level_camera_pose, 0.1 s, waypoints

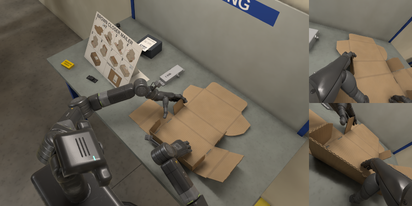R 105 1094 519, 3 100 3, 71 -4 70, 96, tips 16 -9 123, 21 106 124, 4 108 125, -13 107 122, -28 103 103. L 116 1038 726, 51 57 -64, -67 -20 -71, 96, tips 15 36 106, 22 -130 107, 5 -133 107, -13 -132 103, -30 -124 84. Base. Camera 1107, 0 80 60, 100 0 0
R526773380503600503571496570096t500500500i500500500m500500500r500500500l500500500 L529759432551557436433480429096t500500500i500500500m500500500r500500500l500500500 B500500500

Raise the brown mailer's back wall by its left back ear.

R526776379499600499571501570083t500501500i501502500m501486502l500501499 L522752423550557435433479429096m498506502r501502502l500499499
